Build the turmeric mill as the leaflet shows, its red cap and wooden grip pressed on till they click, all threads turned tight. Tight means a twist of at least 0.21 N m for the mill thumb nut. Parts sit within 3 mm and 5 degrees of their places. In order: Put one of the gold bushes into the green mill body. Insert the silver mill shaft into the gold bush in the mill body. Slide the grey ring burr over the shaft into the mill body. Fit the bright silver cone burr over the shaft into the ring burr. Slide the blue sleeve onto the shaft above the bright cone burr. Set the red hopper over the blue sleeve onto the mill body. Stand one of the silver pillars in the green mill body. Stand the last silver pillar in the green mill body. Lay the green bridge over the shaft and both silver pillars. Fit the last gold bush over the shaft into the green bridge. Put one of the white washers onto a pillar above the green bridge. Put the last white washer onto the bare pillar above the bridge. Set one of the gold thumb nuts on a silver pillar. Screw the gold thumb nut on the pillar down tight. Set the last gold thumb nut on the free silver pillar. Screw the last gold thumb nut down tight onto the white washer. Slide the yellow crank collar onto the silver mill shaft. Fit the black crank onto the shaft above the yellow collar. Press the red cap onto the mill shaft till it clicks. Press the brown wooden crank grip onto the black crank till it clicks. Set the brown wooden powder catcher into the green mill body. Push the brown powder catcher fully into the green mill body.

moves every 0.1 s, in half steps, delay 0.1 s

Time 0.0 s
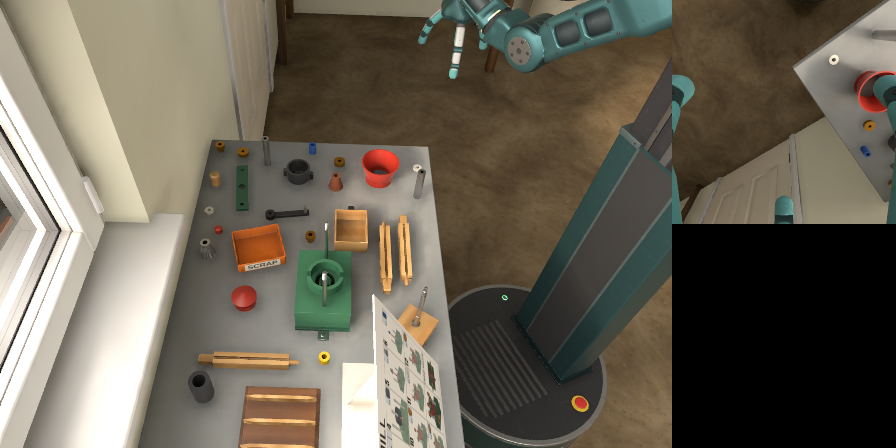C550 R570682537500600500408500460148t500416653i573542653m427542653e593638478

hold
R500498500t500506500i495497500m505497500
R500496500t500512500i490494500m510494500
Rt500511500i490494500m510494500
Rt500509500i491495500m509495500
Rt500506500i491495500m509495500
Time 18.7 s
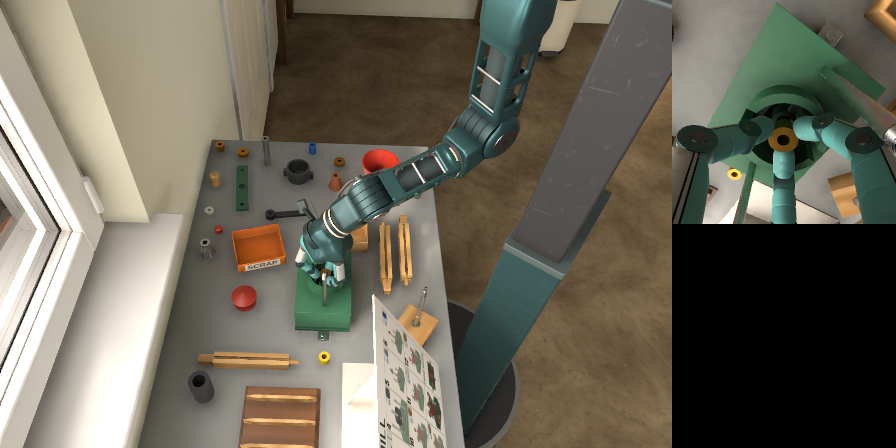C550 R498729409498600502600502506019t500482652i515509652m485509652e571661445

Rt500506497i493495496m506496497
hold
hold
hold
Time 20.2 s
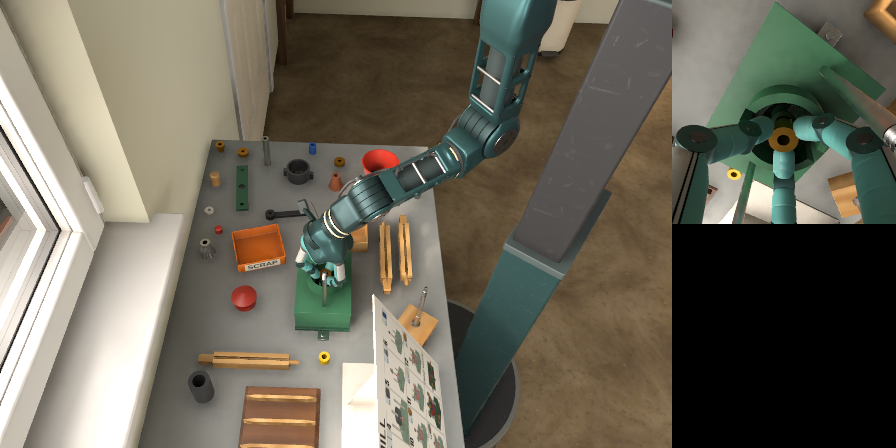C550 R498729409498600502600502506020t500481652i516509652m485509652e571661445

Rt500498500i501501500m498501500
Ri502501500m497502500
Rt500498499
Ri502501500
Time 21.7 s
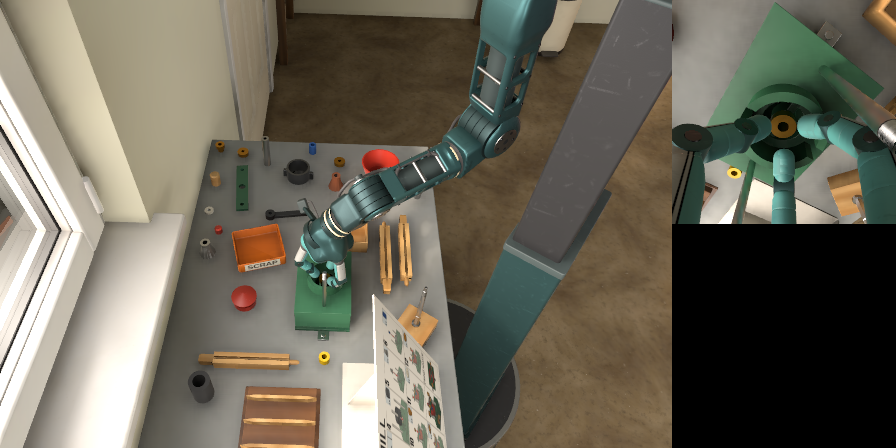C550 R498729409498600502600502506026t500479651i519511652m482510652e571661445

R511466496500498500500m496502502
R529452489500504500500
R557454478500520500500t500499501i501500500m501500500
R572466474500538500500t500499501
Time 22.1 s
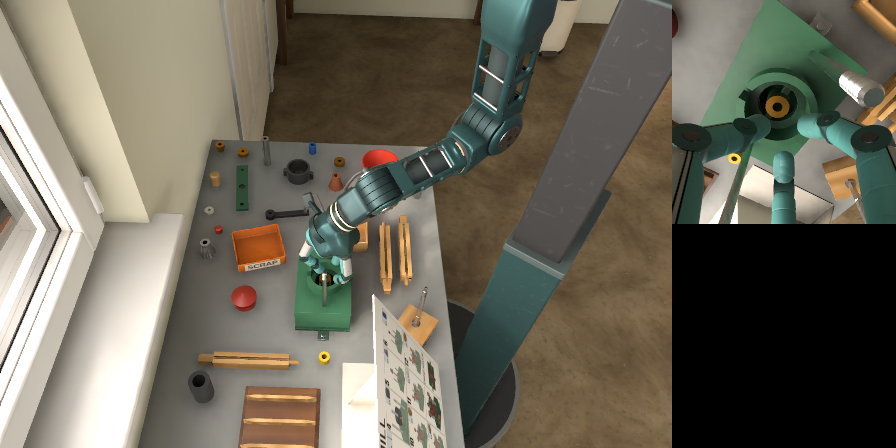C550 R504721407498600502600502501029t500478652i519511653m479512653e574660448

R566474476500554500500
R551482480498564499500t500499500
R541486482497568501500
R536486484492568503500
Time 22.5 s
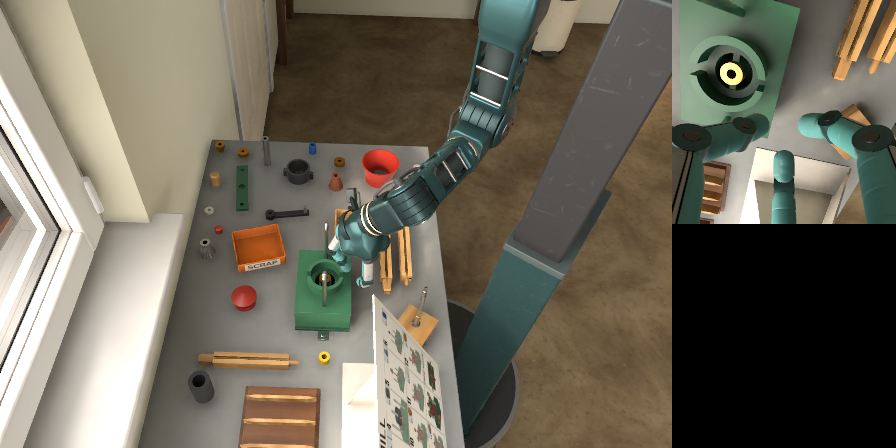C550 R516716402498600501592503460029t500477652i520511653m480512653e570660450

R536486488484566506500i501500500
R535486490474560508500
R535486492465554510500
R531488495459552508500
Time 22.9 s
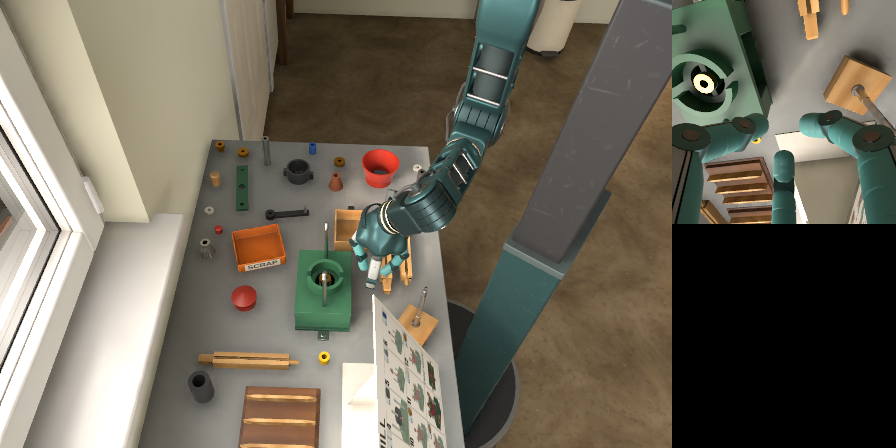C550 R523713399490599487567497426030t500477652i520512653m480512653e570660453

R527488495457552502500
R522490495458552496500
R519492493459554492500
R516492494462556487500
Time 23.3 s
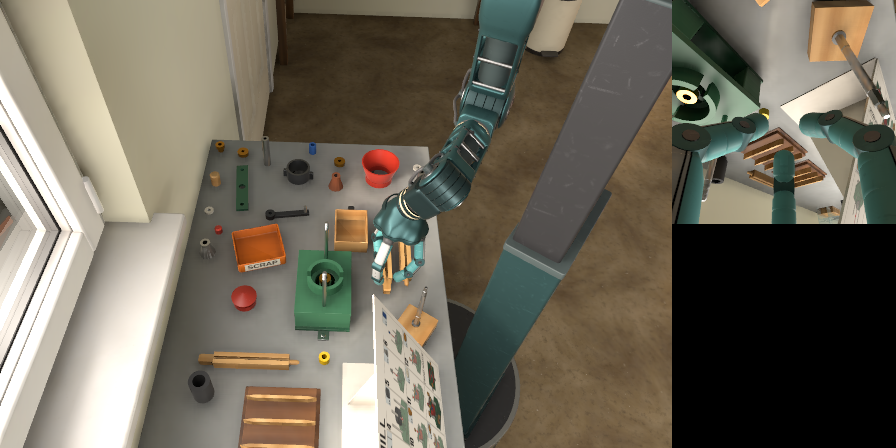C550 R528711398481591464535472411030t500477652i520512653m480512653e574658462

R516492494464556483500
R515492496467556480500
R514492498470556479500
R513492495472558478500
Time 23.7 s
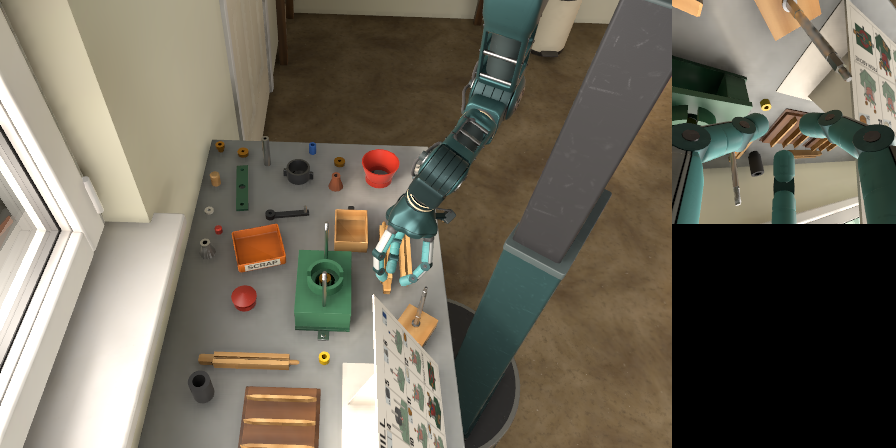C550 R531709397475584452494449414030t500477652i520512653m480512653e579656465

R513492495477558478500
R513494495481560478500
R513494495483562479500
R511492494483562479500
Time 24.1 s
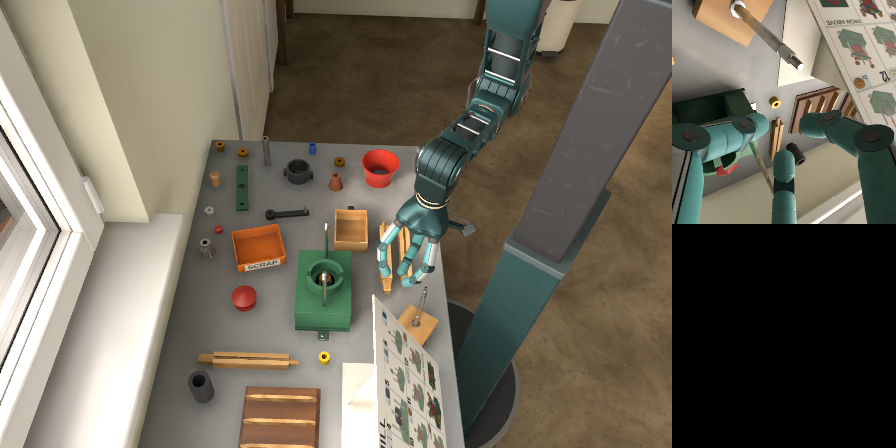C550 R534708395466581453452442434030t500477652i520512653m480512653e580655467

R511492494484562477500
R511492496483560475500
R511492496485558471500
R511492496486558467500
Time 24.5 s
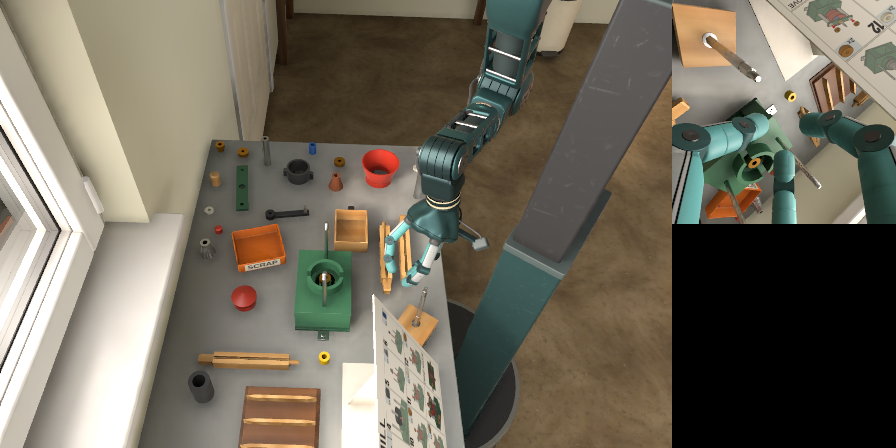C550 R536706395461583459421448469030t500477652i520512653m480512653e582655466

R511492494488556464500
R510490493491554463500
R510490493493554462500
R510490493498554462500
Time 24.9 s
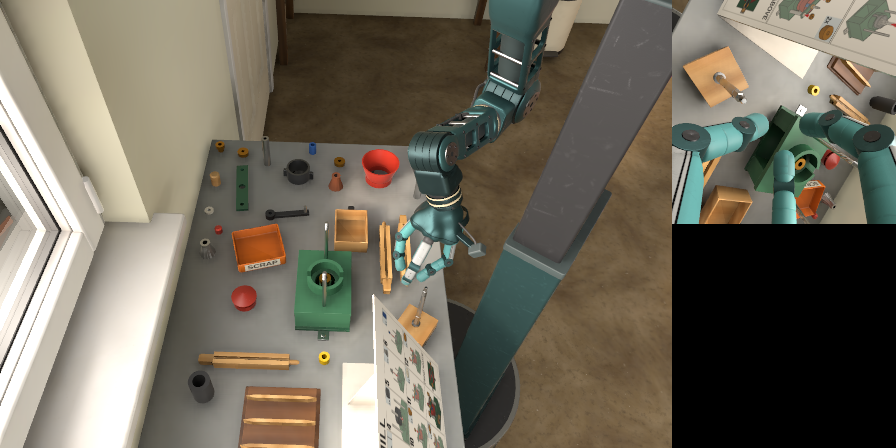C550 R538704394469590468405470507030t500477652i520512653m480512653e583656462

R512490492502554461500
R512488492507554461500
R512488492511556461500
R512486492516556466500
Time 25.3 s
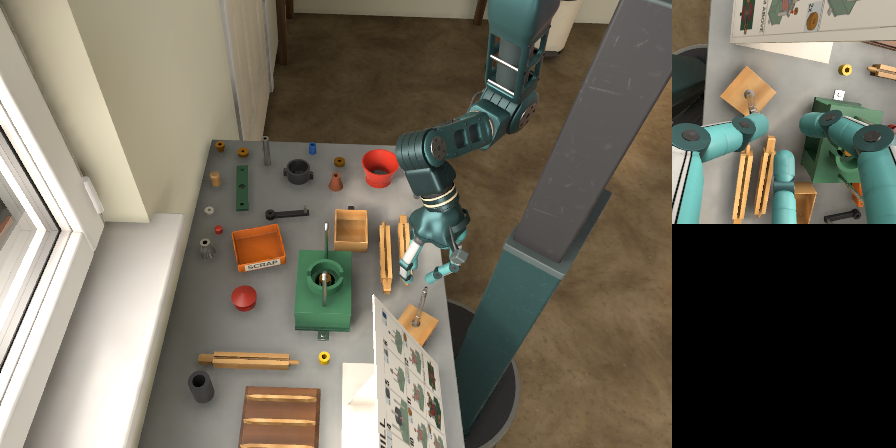C550 R541702393485597481410495543030t500477652i520512653m480512653e580658456

R513486491521556470500
R515492491520556476500
R514504493516554483500
R511516496511542490500
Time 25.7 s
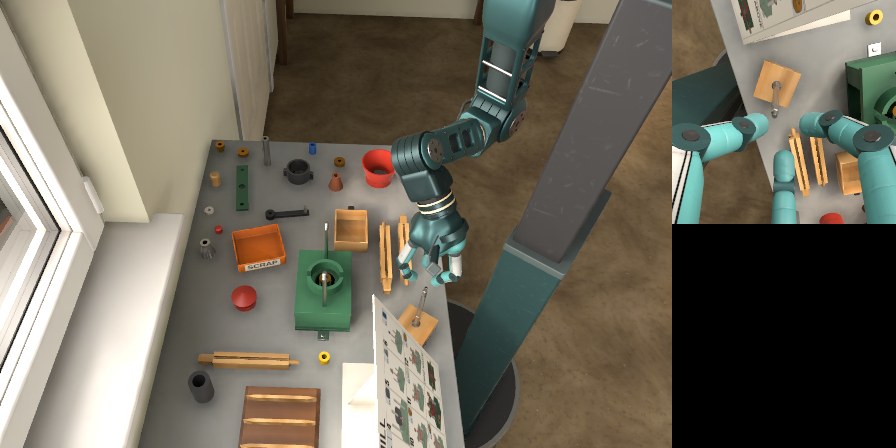C550 R544701391498600497433501574030t500477652i520512653m480512653e576659454

R507524499506528496500
R504524502503514499500
R502516501500506500500
R500508500
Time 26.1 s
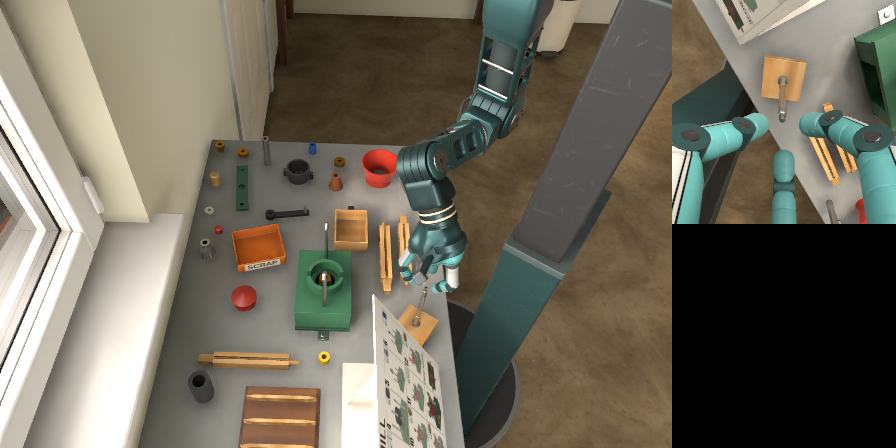C550 R545705391500600501444500583030t500477652i520512653m480512653e576659456

hold
hold
hold
R500522500
R501544498
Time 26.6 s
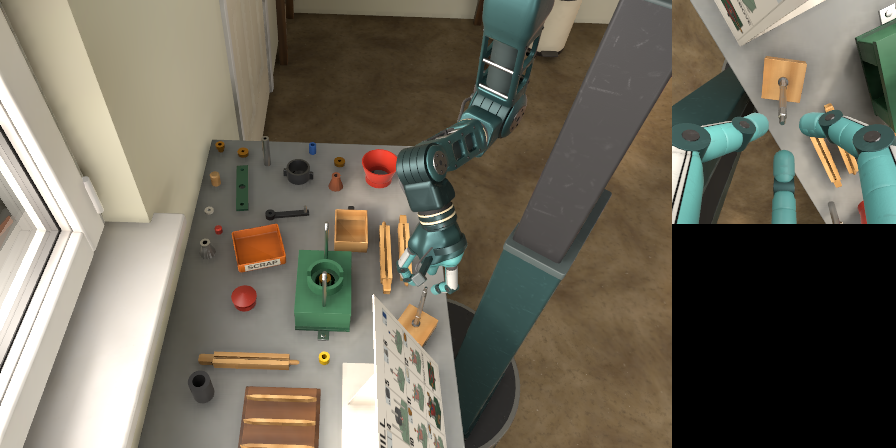C550 R545706391500600500444500583030t500477652i520512653m480512653e577659456

R503554499500502500500
R500550500499502502500
R500544500
R500540500
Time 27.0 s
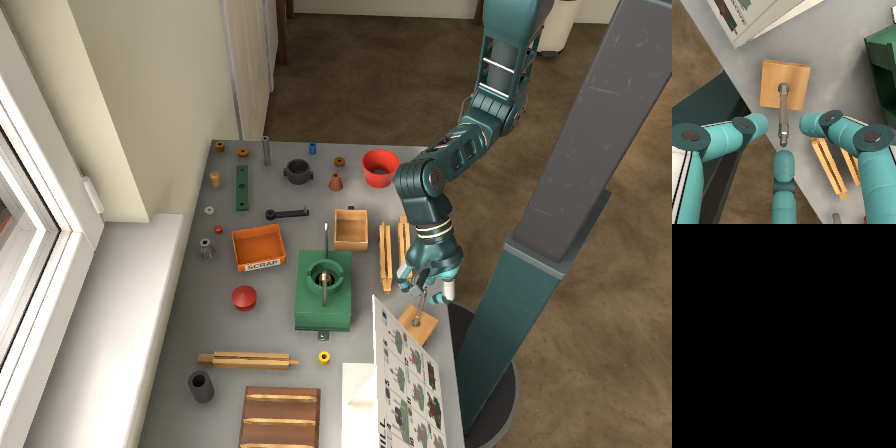C550 R545716391500600500445500583030t500477652i520512653m480512653e577658457

R502534501
R500530500
R500518500
hold
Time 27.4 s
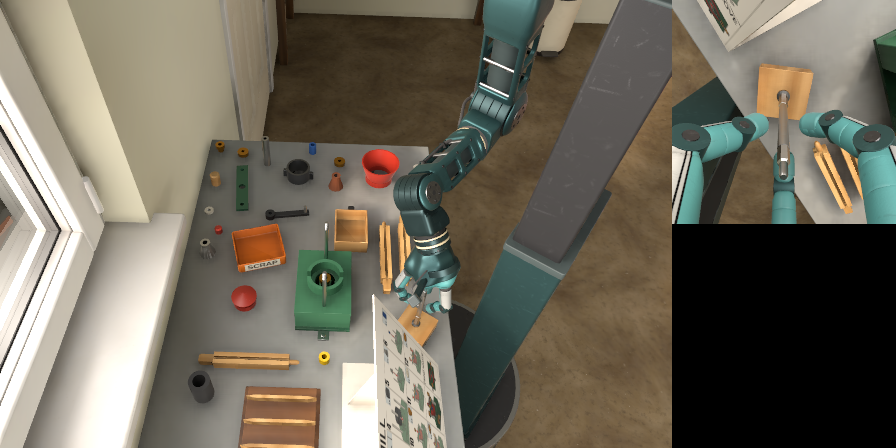C550 R546722391500600500445500583030t500477652i520512653m480512653e577658457

hold
Rt500502500i497498500m504498499
Rt500505500i495497500m506497499
hold
Rt500505500i495497500m504498500
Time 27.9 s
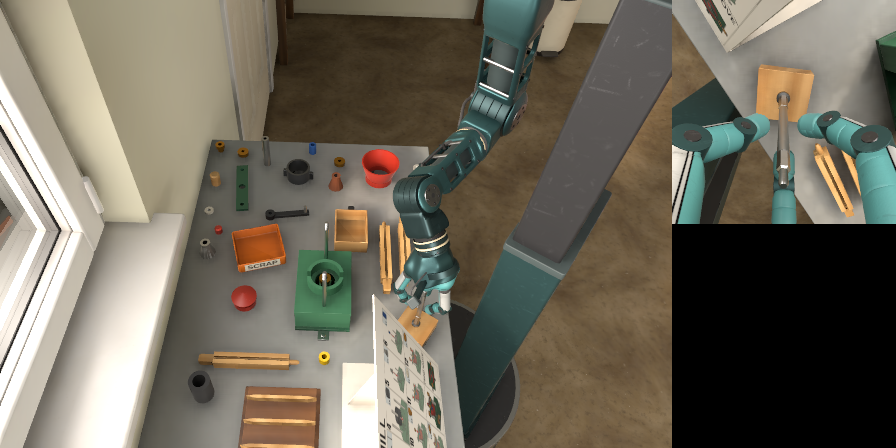C550 R546723391500600500445500583023t500480652i517510653m484509652e577658457

Rt500505500i495497500m504498500
Rt500505500i495497500m504498500
Rt500505500i495497499m504498500
Rt500505500i495497499m504498500
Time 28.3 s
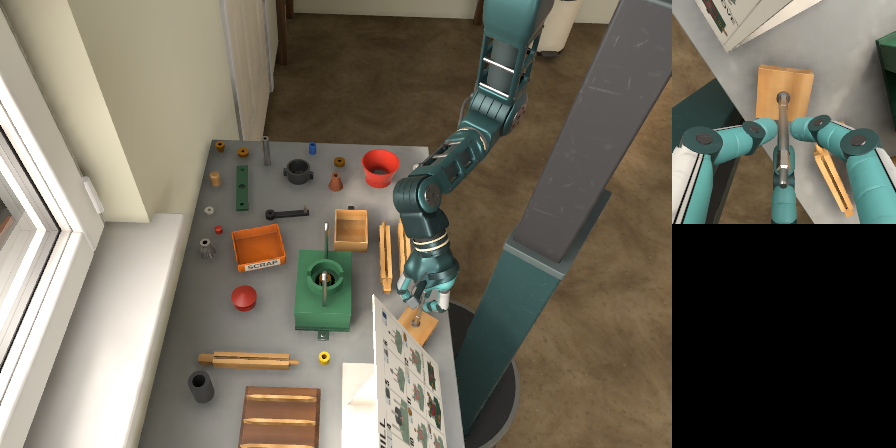C550 R546723391500600500445500583011t500486652i512507653m488507652e577658457

Rt500505500i495497500m504498500
Rt500502499i496498498m504498498
Rt500508495i489494493m511493493
Rt500514491i482490487m518489487
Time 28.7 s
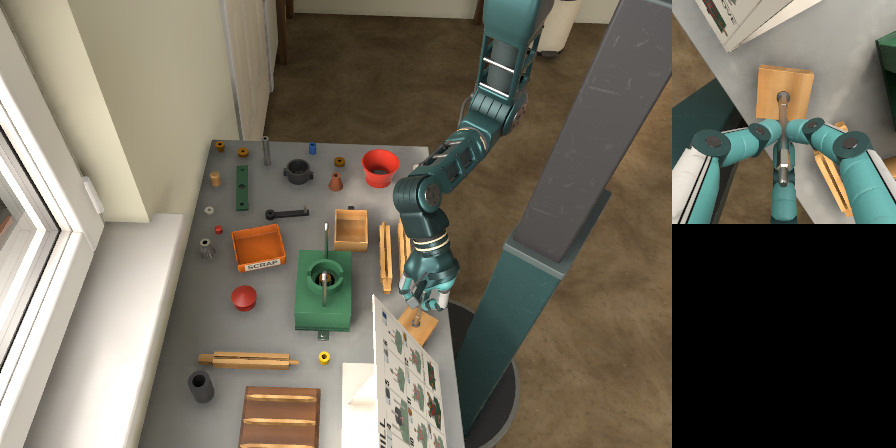C550 R546723391500600500445500583005t500489652i509505653m490506653e577658457

R500498500t500515491i481489486m520489486
R500482500
R500462500
R495448502500506500500
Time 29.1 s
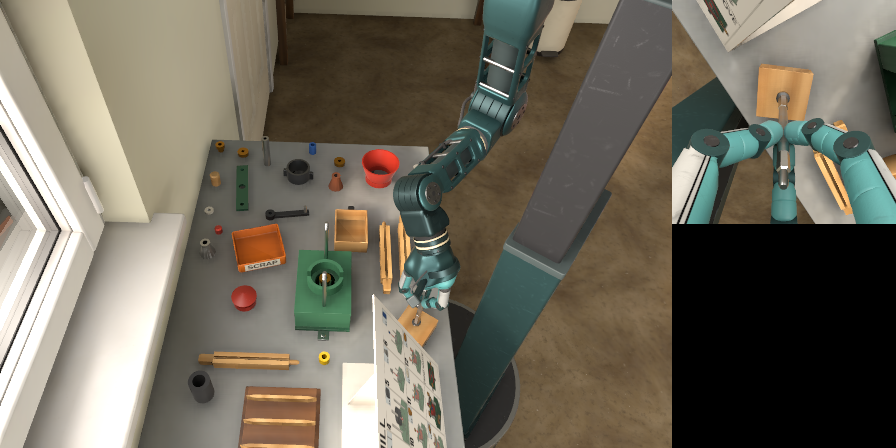C550 R546720391499600500445500583004t500490652i508505652m491505652e577658457

R487444505500512500500
R473452510500522500500
R463462514500532500500
R457472517500538500500
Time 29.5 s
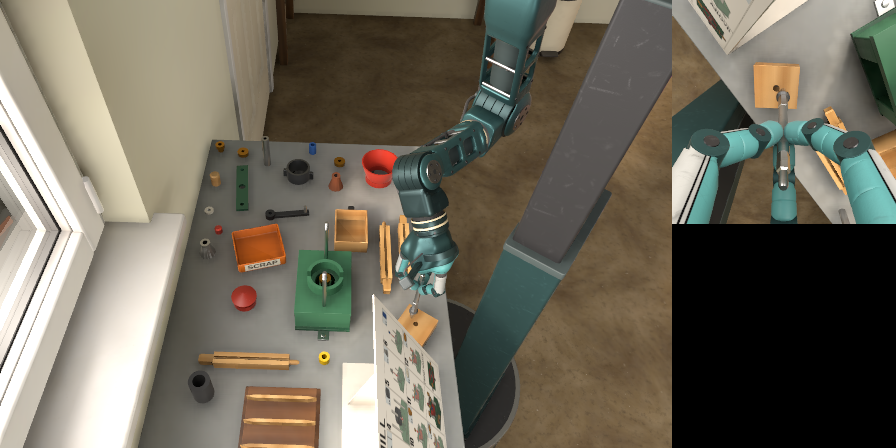C550 R541710393500600500457500590004t500490652i508505652m491505652e579658456

R455478517500538500500
R455480517500538500500
R455480517502538501500
R454482518502540501500
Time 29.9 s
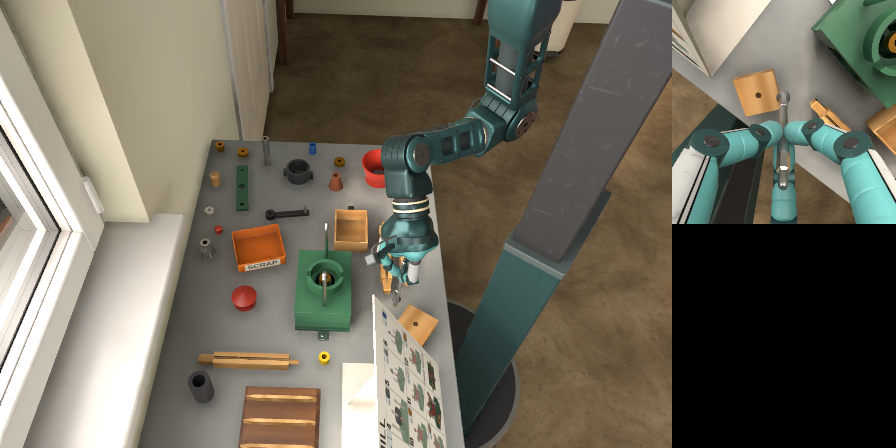C550 R532706396500600500484500599004t500490652i508505652m491505652e581658453

R454482518500540500500
R455480517499540502500
R455480517501538503500
R455480517502538501500
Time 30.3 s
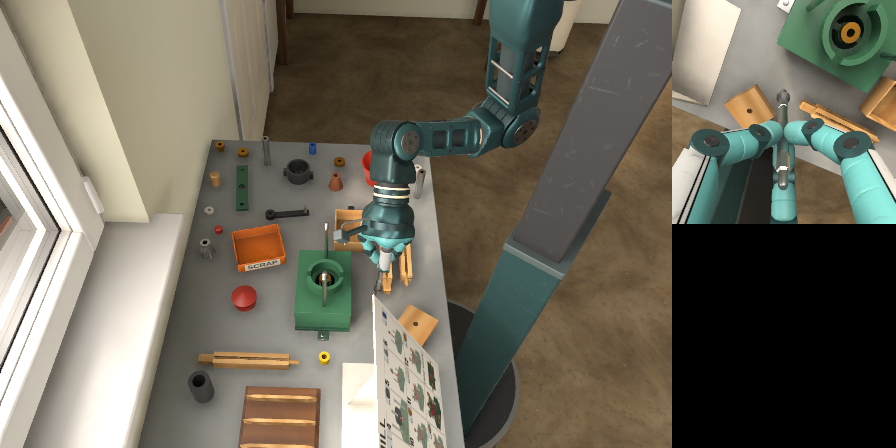C550 R522702400500600500512500599004t500490652i508505652m491505652e581659449

R455480517500538500500
R457480517500538500500
R456480519500540500500
R454480518500540500500
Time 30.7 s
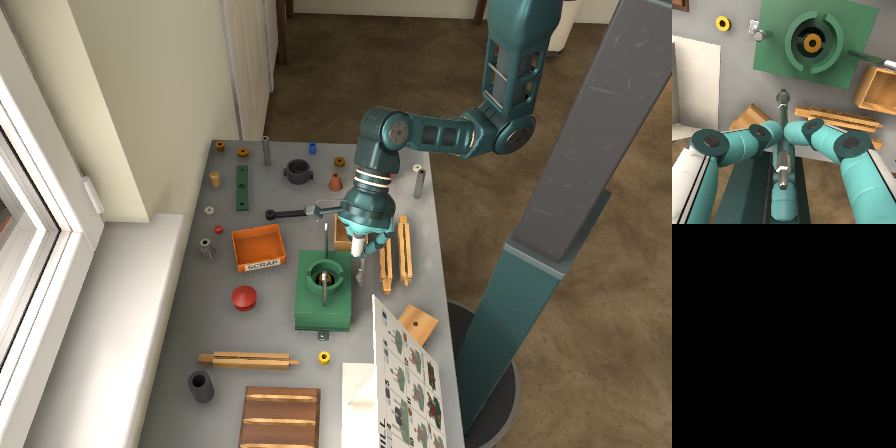C550 R513698404500600500539500592004t500490652i508505652m491505652e577660446

R455480517501538503500
R457482517502538501500
R457482517500538500500
R460492515500536500500
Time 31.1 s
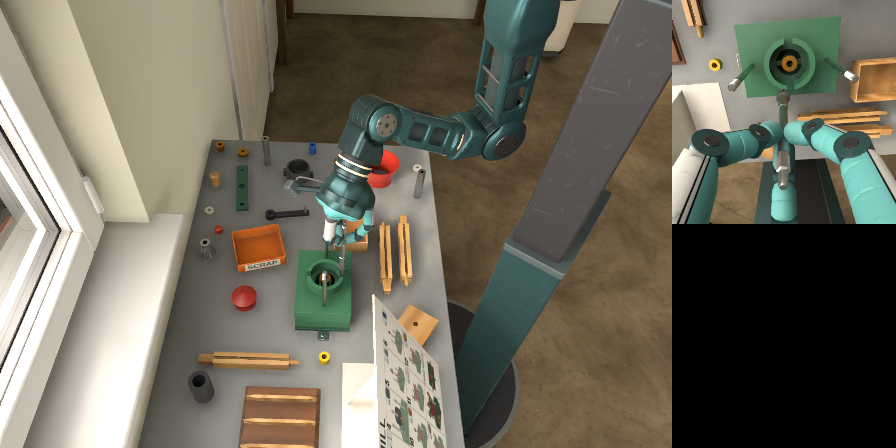C550 R504694407500600500563500578004t500490652i508505652m491505652e572661443

R465502513502530501500
R476516509502520501500
R487524505500512500500
R497520503
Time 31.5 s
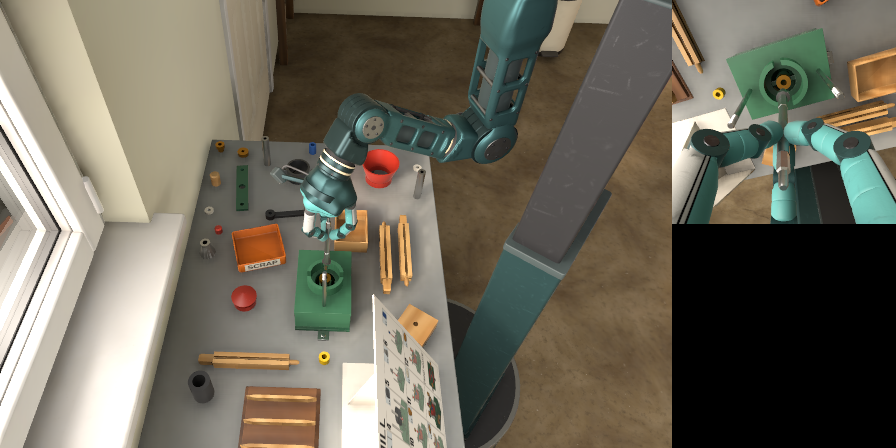C550 R498697409500600500574500567004t500490652i508505652m491505652e570661442

R499510502
R500504500
hold
hold
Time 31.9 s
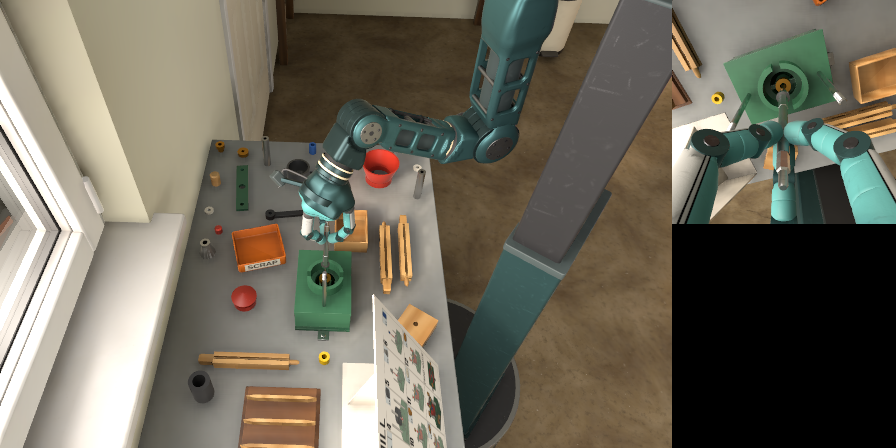C550 R498698409500600500575500566004t500490652i508505652m491505652e570661442

hold
R500510500501508503500
R498520499501514503500
R497526501502512501500
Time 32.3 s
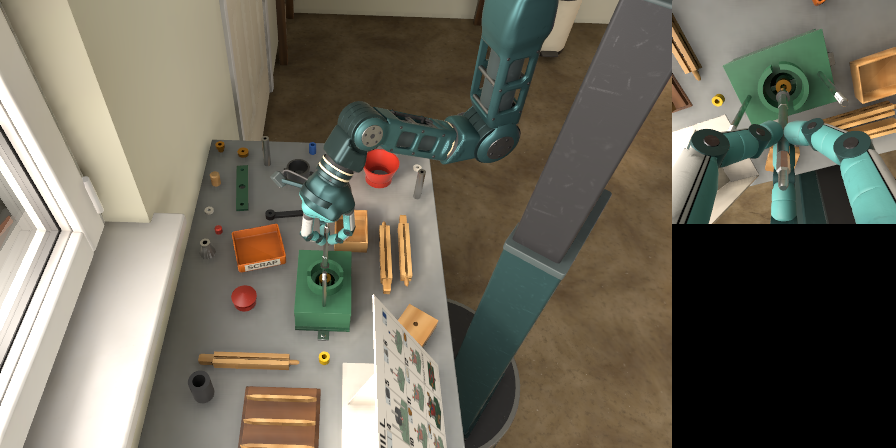C550 R498700409499600501578500563004t500490652i508505652m491505652e572661442

R499524502500506500500
R500516500
hold
hold
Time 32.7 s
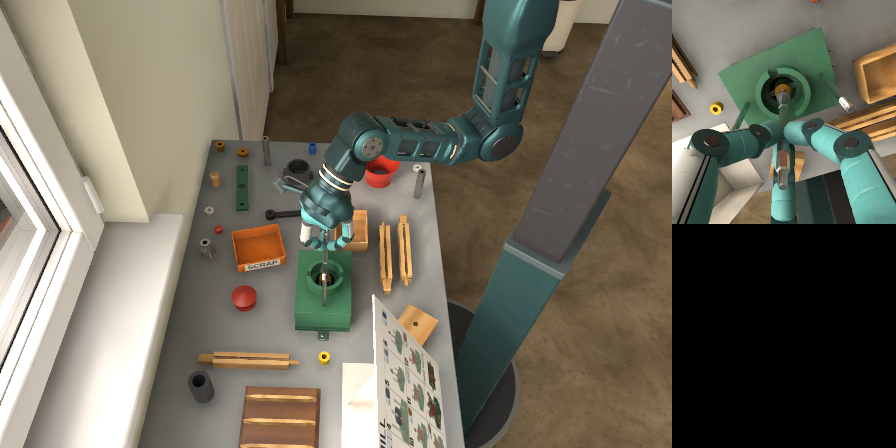C550 R498704409499600501580500560004t500490652i508505652m491505652e572661443

hold
hold
R502502501500502500500
R502504501
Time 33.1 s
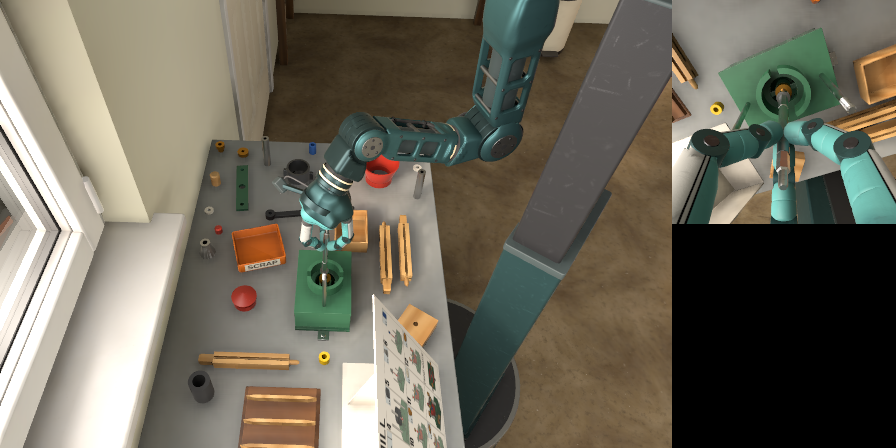C550 R498704409499600500580500560004t500490652i508505652m491505652e572661443

R500506500
R500506500
R500508500
R500514500
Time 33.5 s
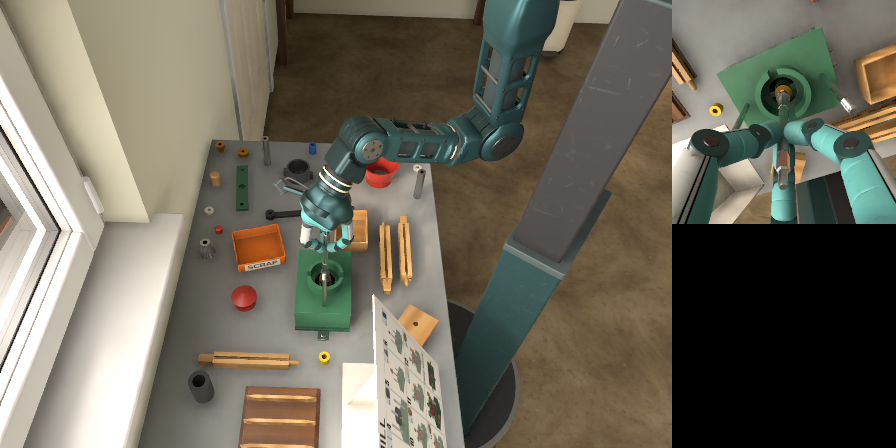C550 R498705409499600501580500560004t500490652i508505652m491505652e573661443

R500518500
R500518500
R500514500
hold
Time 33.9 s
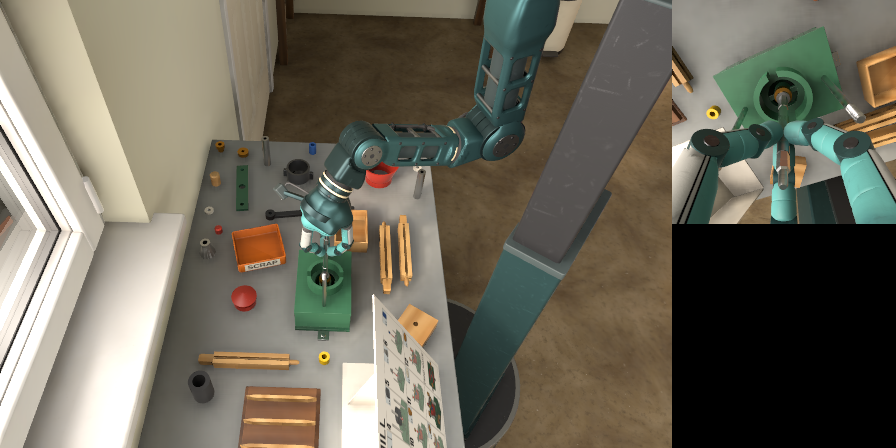C550 R498709409499600501580500560004t500490652i508505652m491505652e573661443

hold
hold
R500502500t500507496i490495494m510494494
Rt500501500i499500500m501500500
R500502500t500499500i501500500m499500500
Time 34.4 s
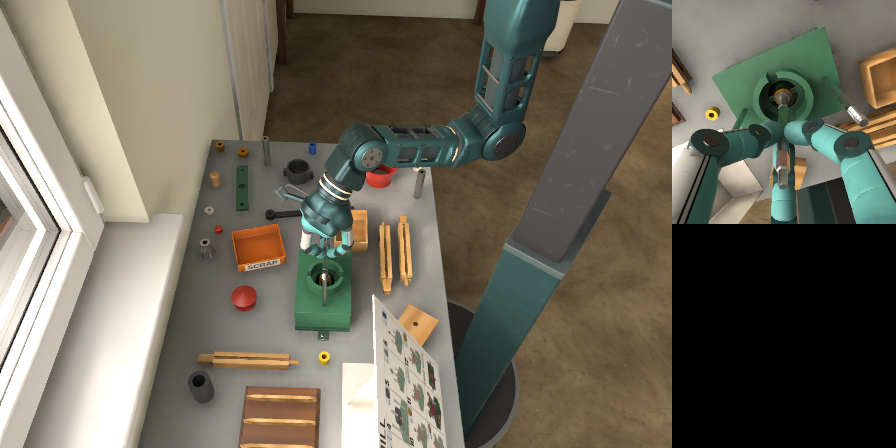C550 R498709409499600501580500560006t500489652i509505652m490506652e574661443

Rt500499500i501501500m499501500
Rt500498499i501501499m499501499
Rt500498499i502501499m498501499
Rt500493500i507504500m494503500
Rt500495501m495503501
Rt500496501
